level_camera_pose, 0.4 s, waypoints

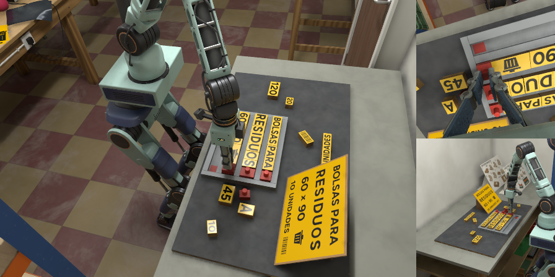R -4 789 597, 1 100 0, 27 0 96, 14. Base. Camera 869, -6 75 66, 100 8 0
R499697399501600500527500596014 B500500500

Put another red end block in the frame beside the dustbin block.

R499699399501600499527500596008
